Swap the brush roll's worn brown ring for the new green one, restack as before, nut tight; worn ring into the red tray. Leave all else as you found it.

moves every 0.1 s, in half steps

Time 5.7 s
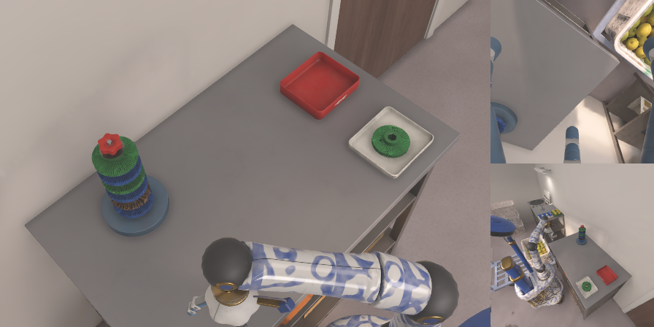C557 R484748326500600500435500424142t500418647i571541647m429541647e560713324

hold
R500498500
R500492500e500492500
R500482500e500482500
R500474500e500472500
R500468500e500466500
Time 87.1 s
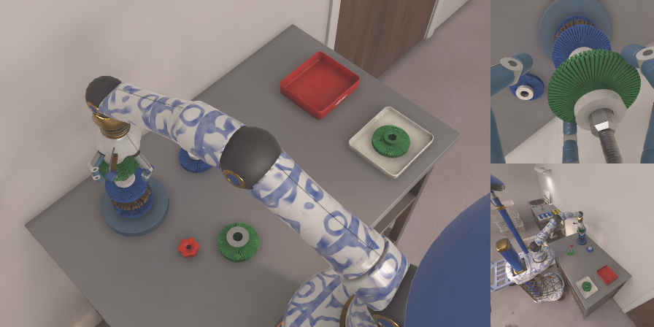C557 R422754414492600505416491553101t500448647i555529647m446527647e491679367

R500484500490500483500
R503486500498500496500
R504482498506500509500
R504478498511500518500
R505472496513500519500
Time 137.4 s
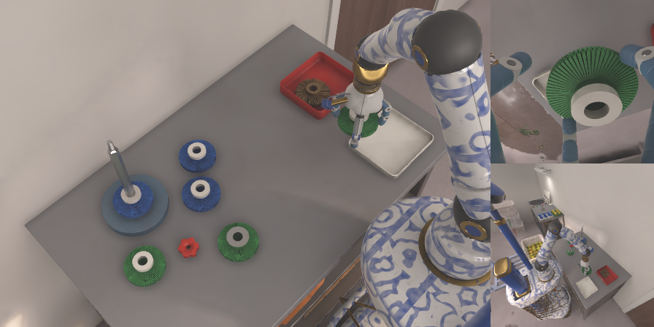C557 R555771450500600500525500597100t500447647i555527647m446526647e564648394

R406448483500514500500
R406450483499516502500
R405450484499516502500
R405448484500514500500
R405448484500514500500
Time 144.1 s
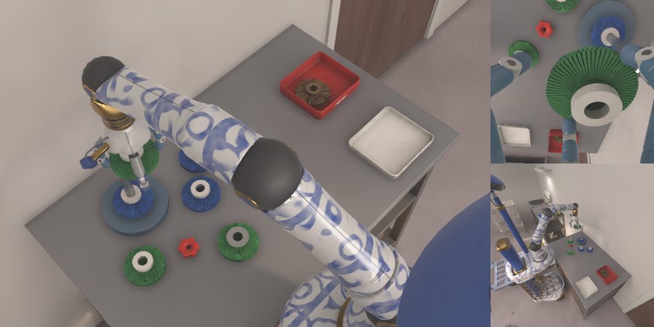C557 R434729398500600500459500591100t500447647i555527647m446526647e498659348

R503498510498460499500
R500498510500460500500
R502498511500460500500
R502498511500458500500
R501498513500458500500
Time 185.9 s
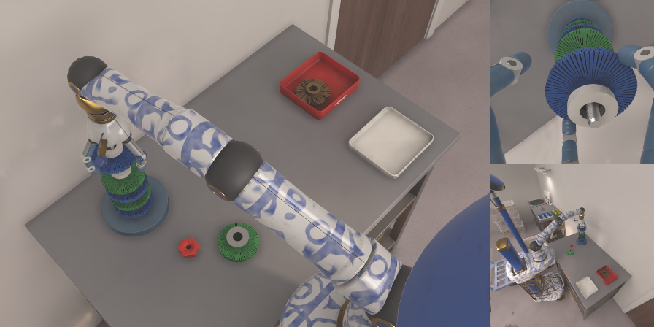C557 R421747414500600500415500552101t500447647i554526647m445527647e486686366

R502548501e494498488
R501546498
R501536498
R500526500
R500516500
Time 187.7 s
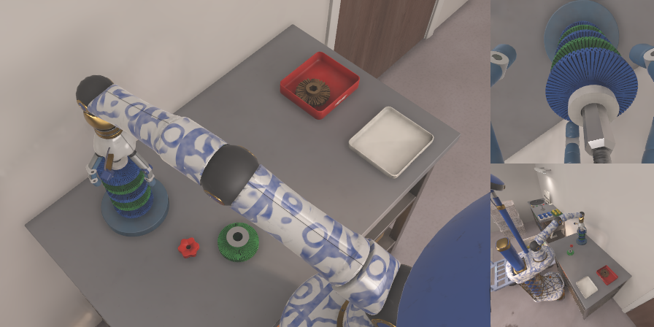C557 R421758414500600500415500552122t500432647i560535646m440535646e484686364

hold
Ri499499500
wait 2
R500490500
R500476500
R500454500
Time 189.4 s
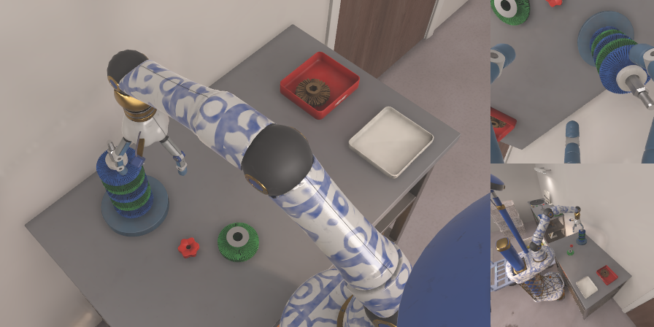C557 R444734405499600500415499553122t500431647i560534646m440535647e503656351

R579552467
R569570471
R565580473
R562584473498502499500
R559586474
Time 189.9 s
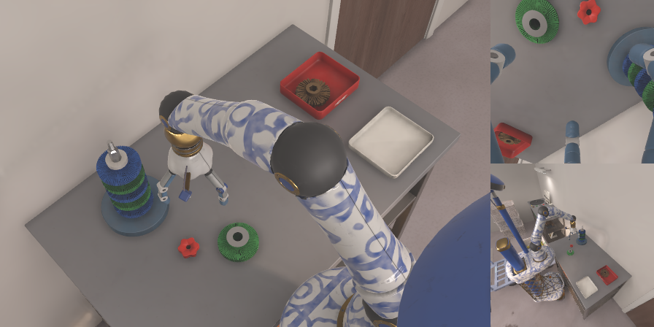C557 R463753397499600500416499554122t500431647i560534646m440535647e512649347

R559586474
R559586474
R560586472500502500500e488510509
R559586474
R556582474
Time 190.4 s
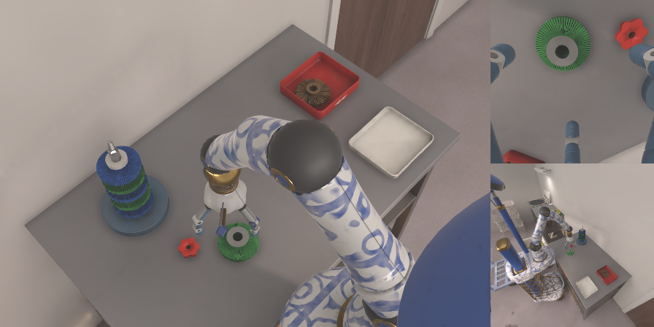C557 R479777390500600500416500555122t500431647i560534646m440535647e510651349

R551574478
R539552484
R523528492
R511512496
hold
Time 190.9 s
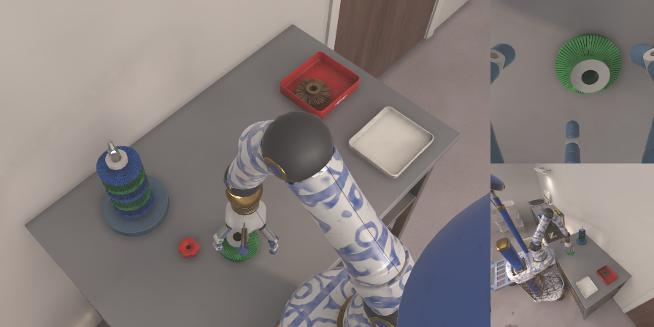C557 R487789387500600500417500555122t500431647i560534646m440535647e508654355

hold
hold
R500504500
R500514500
R500528500
R500540500
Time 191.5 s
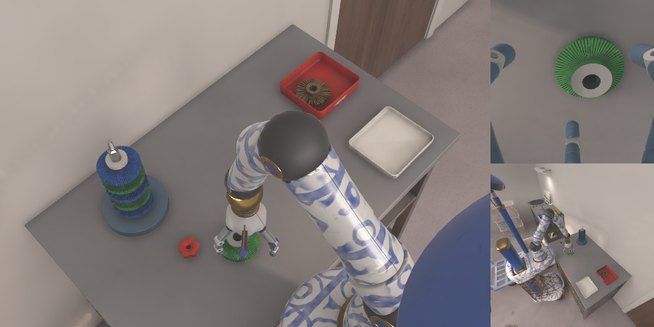C557 R487791387500600500417500555122t500431647i560534646m440535647e507656357

R501546498
R501548498
R500540500
R500530500
R500516500
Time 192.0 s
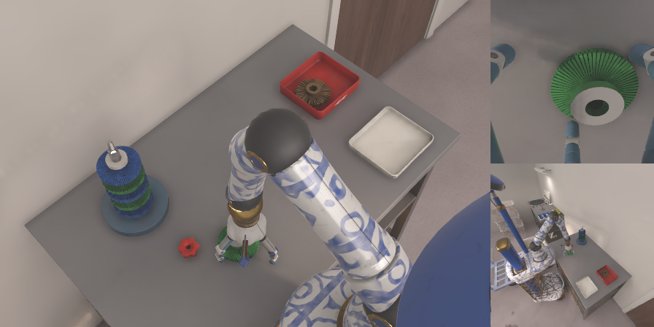C557 R487803387500600500417500555122t500431647i560534646m440535647e502664364

R500508500
hold
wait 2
Rt500505500i495497500m505497500
R501498498t500511500m509494500
Ri495497500m509494500
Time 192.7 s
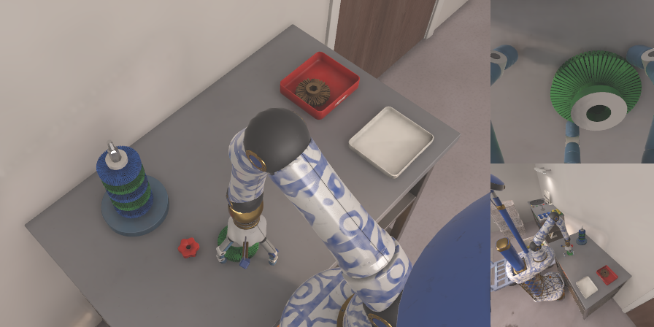C557 R488804386500600500417500555114t500436647i556532646m443533647e502665365

R500500500i495497500m499500500
Rt500496501i494497501m503499501
Rt500498501i490495501m508497501
Rt500502501i487493501m514493501
Rt500505500i487494501
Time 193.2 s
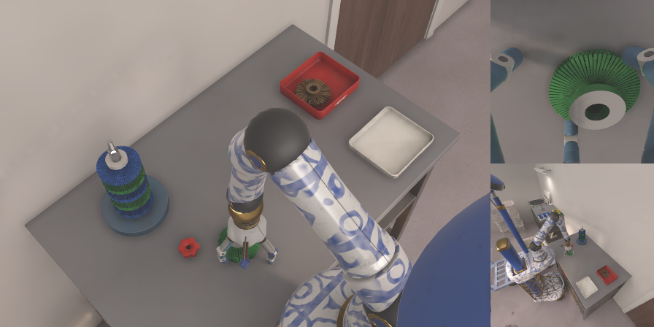C557 R487804387500600500417500555107t500439648i554529646m445530647e502665365

Rt500504500
hold
hold
R500492500
R500478500
R499454502
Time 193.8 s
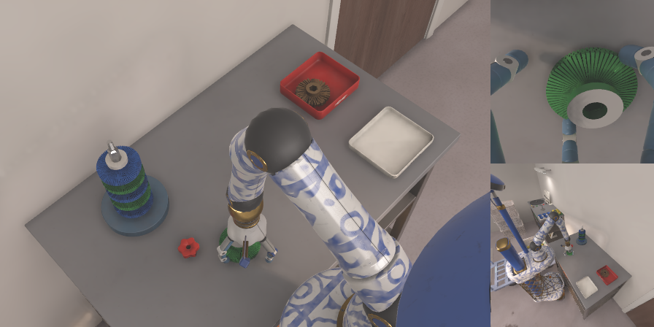C557 R487802386500600500417500555103t500443648i554527647m445527647e503663364

R496432502
R485418507
R472410514
R456408520
R445410524
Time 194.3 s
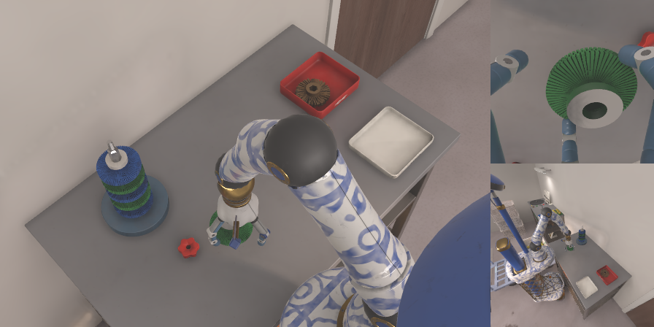C557 R482781389499600500417499555103t500443648i554527647m445527647e510652351

R438410527
R437408528500498500500
R438408527
R438408527500498500500
R438410527
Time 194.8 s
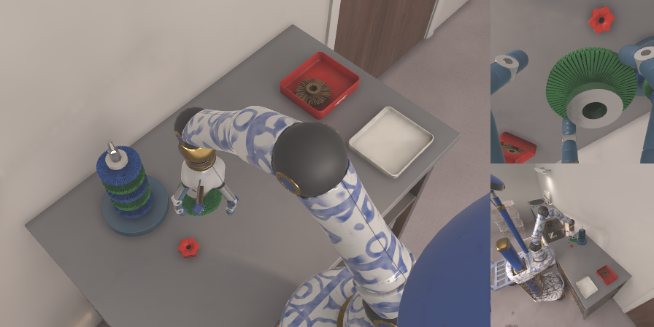C557 R465756396500600500416500554103t500443648i554527647m445527647e512649346

R437410528500498500500
R434414529
R430420531500498500500e467524511
R423432533e454538518
R417448536
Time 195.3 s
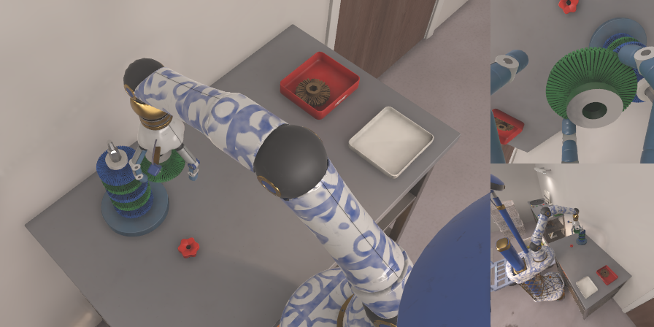C557 R447734404501600500415501553103t500443648i554527647m445527647e504655349

R411466536
R410482538
R417496536
R430504531
R452506522502500504500
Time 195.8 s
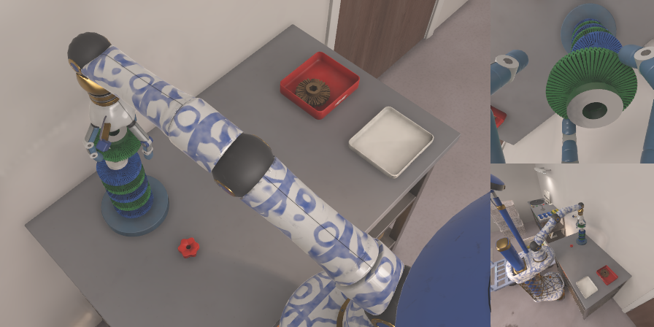C557 R425729412501600499415501553103t500443648i554527647m445527647e488679364

R471506513502498507500
R486502505
R496500502502500504500
hold
hold
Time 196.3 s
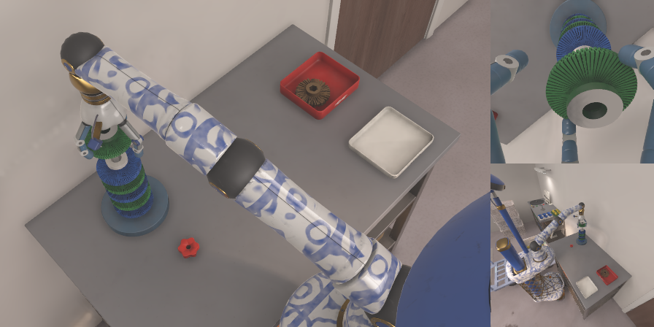C557 R421730414498600501415498552103t500443648i554527647m445527647e487684366

R499498502500500500500
hold
R500504500
R498508499
R497516500500500497500
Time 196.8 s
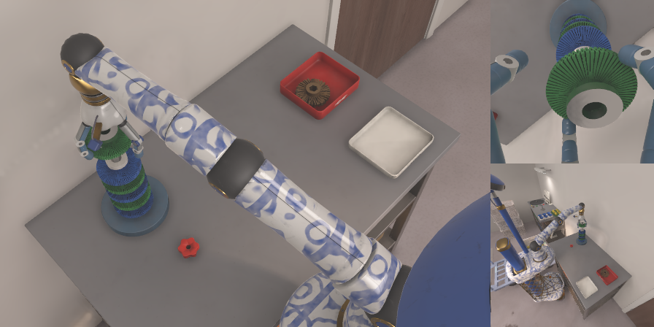C557 R421731414498600501415498552103t500443648i554527647m445527647e486685366

R499524502
R499528502498500499500
R501522498
R500520500
R500516500500500500500
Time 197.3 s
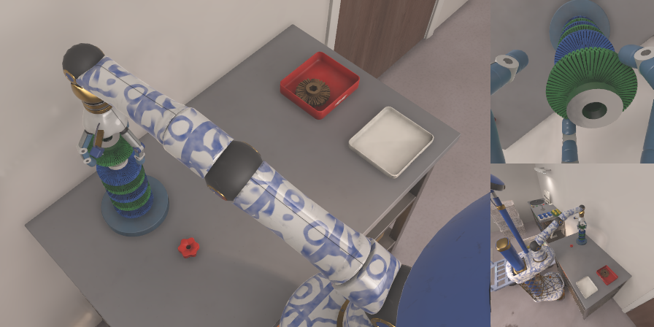C557 R421738414500600500415500552103t500443648i554527647m445527647e485686366

R500514500
R502512501
R500508500
R500502500
R500500500
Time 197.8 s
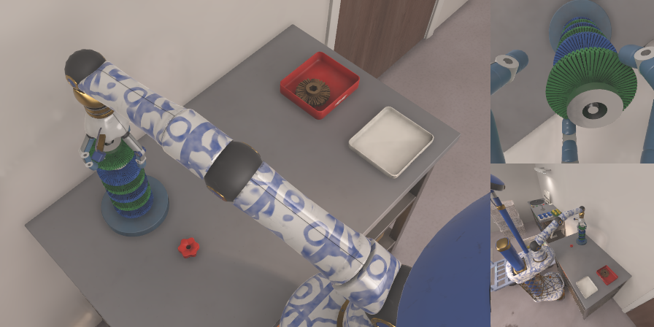C557 R421741414500600500415500552103t500443648i554527647m445527647e485686366

hold
hold
hold
R500508500
R500518500
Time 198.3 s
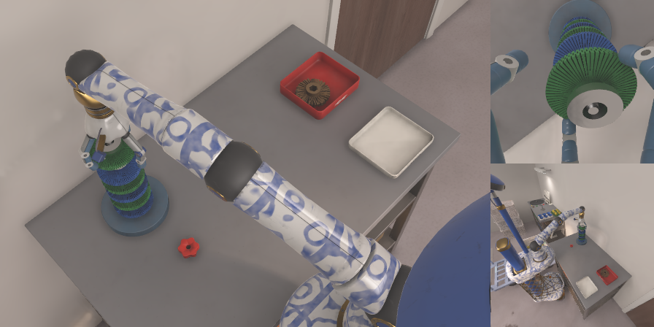C557 R421742414500600500415500552103t500443648i554527647m445527647e485686366

R500524500
R500524500
R500518500
R500510500
hold
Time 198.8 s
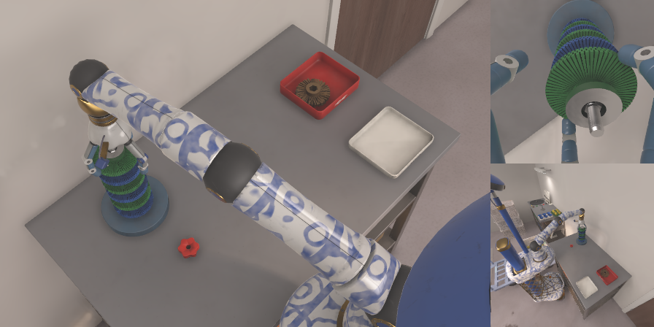C557 R421748414500600500415500552103t500443648i554526647m445526647e485686365

R501500498
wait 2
Ri488497500m512497500
Rt500499500i490498500m510498500
Rt500494500i497502501m503502501
Rt500489499i504506500m496506500
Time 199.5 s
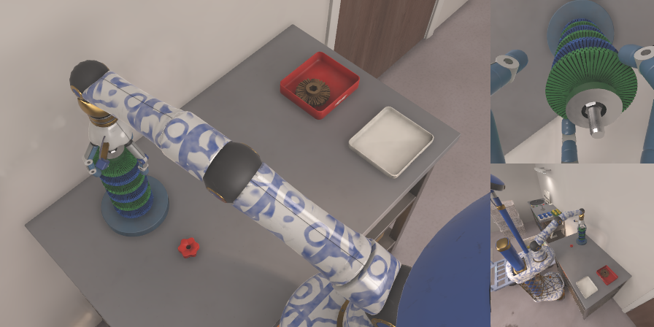C557 R421748414500600500415500552104t500442648i554527647m445526647e485685365

Rt500489499i506507500m495507500
Ri506508499m495507499
Ri504505499m498505499
Ri501502500m500502500
hold
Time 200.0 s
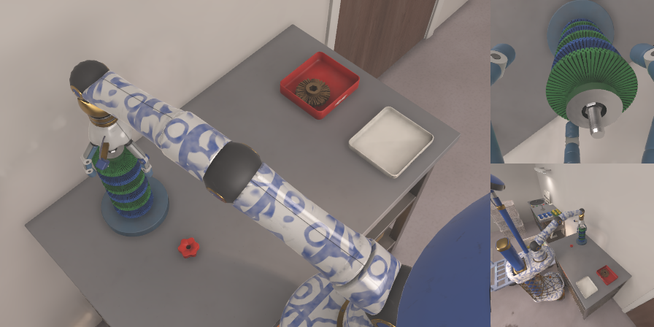C557 R421748414500600500415500552123t500431647i560535646m440535647e485685365

hold
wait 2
R500490500t500504500i498498500m502499500
R500478500t500510500i493496500m507496500
R502456501t500512500i490494500m509494500
R504438498500496500500t500509500i490494500m509494500
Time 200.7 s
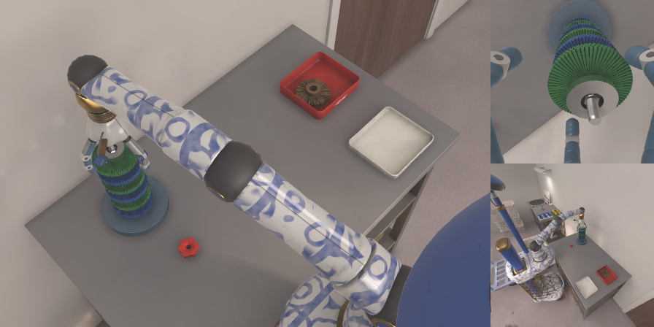C557 R421743414500600500415500552108t500439647i554531647m446531647e485685365

R515438486500482500500t500505500i490494500m509494500
R530450473502464501500t500503500i490494500m510495500
R553472452502440501500t500504500i490494500m510495500
R569492437503422502500t500506500i496498500m504498500
R577504430504412501500t500508500i496498500m504498500
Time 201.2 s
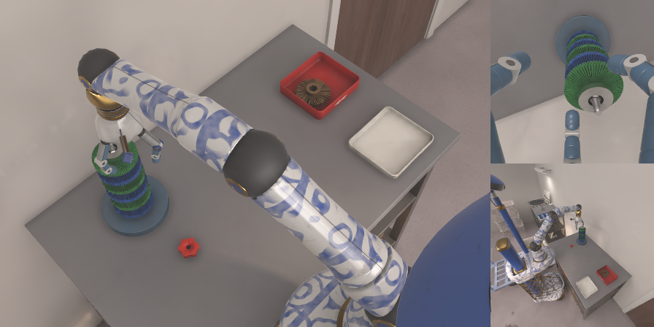C557 R431733405497600502401497513083t500447647i541523647m459524647e497663355

R575514431504408501500t500508500m503498500
R562538443506410499500t500499500i494497499m506496499
R547562460504414498500t500503499i490494498m510494498
R530584473504418498500t500501500i499499500m501499500e511492498
R521598481506420499500t500507500i497498500m503498500
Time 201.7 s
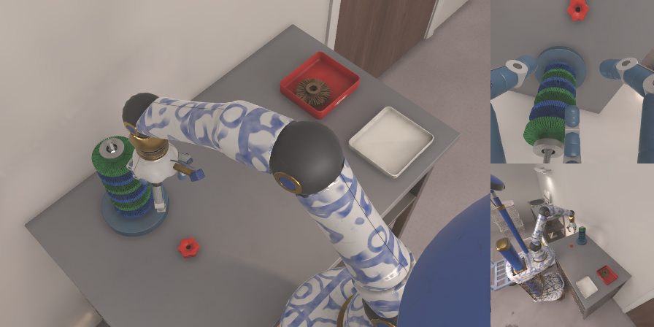C557 R445746392494600504423498437067t500453646i533519646m466519646e510650348

R516604485508420499500t500502501i505503501m495503501
R517606487508420499500t500501500
R516606489508422499500
R515604486508424499500
R514600488508426499500
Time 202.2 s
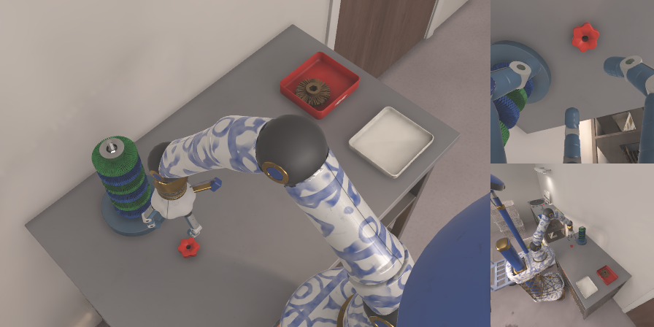C557 R449774389492599506485505401072t500456647i538522647m462522647e506656356

R513590489507432500500
R510564493506452502500
R506536495504472501500
R502516497503488500500
hold
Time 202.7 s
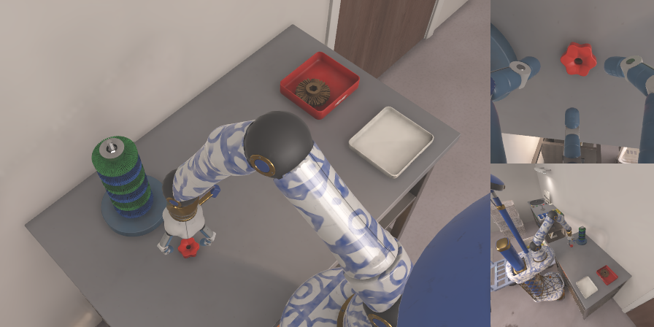C557 R451789387490599507524509403073t500456646i538522647m462522647e502662361

hold
hold
R502510501500502500500t500505500i496498500m504498500
R502524501500506500500t500504499i495497499m505497499
R503540500499510502500t500502500i498499500m502499500
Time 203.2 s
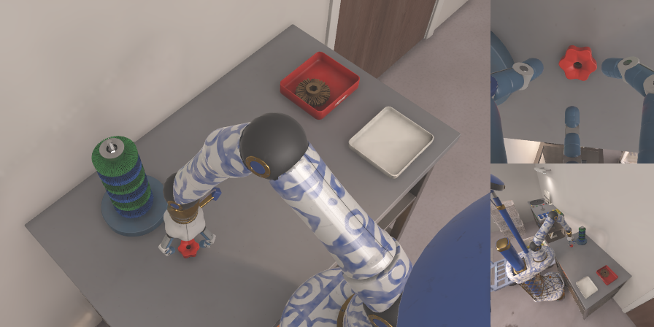C557 R451792387490599507521509403065t500459646i535520646m465520646e501663362

R504552498499510502500t500502500i498499500m502499500
R503550500499508502500t500505500i494497499m506497499
R500540500500504500500t500501500i499499500m502499500
R500526500m499500500
R501516498m498501501
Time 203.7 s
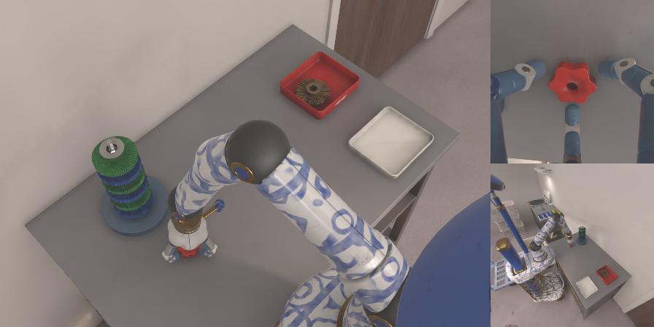C557 R452803387490599507516509402061t500461646i533519646m467519646e495671364

hold
R502502501
hold
R500500500
Rt500502500i498499500m503498499
Rt500504500i496498500m505497499
R500498500500502500500m505497500
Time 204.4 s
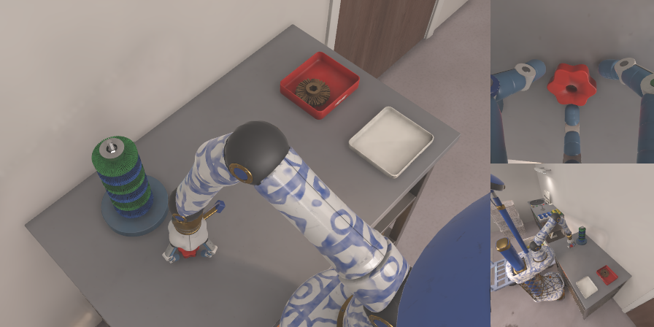C557 R452804387490599507516509402060t500461646i533519646m467519647e495671364

Rt500504500i496498500m504498500
R500500500t500504500i496498500m504498500
R500502500t500504500m504498500
Rt500504500i496498500m504498500
Rt500504500i501500500m499500500
Rt500502500i496498499m504498499
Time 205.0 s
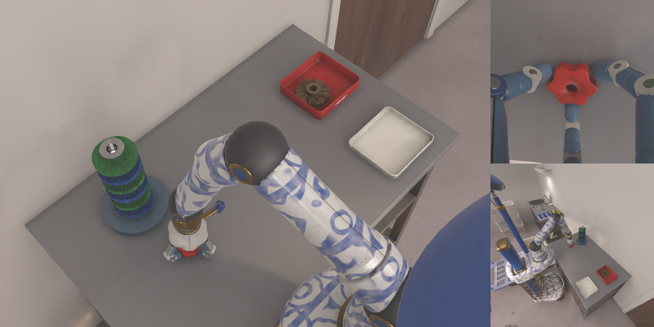C557 R452804387490599507515509402048t500468647i528516646m472516647e495671364

Rt500506498i491495497m509495497
Rt500509497i487492495m514492495
Ri488493496
R500492500
R500478500
